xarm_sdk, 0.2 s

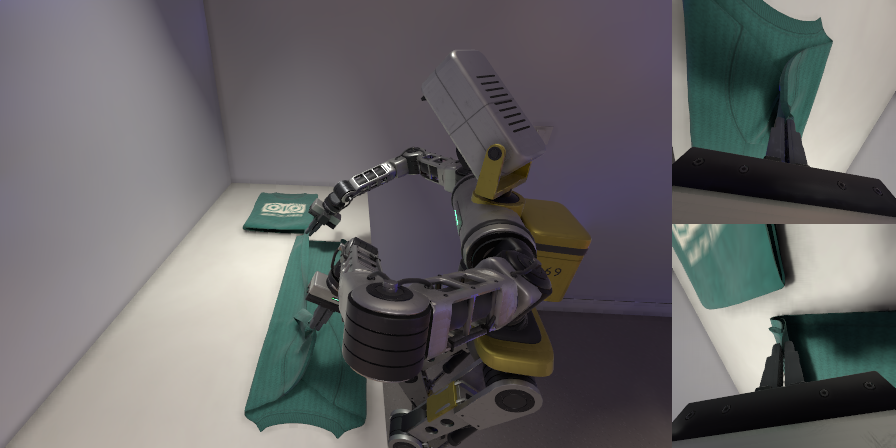R 554 -287 64, 59 10 -80, -79 -14 -60, 4. L 392 188 128, 41 7 -91, 90 15 41, 2. Base. Camera 245 683 685, 18 -85 -50, -98 -22 2
right.set_servo_cartesian([553.7, -287.3, 63.9, -143.4, 0.0, -80.3])
right.set_gripper_position(33)
left.set_servo_cartesian([391.5, 188.3, 128.3, 155.7, -0.2, 99.4])
left.set_gripper_position(16)
base.move(0.0, 0.0, 0.0)

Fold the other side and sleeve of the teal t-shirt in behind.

right.set_servo_cartesian([544.2, -289.0, 54.5, -140.9, -0.1, -80.3])
right.set_gripper_position(22)
left.set_servo_cartesian([371.7, 184.1, 102.0, 152.7, 0.0, 99.4])
left.set_gripper_position(8)
base.move(-0.2, 0.0, 0.0)
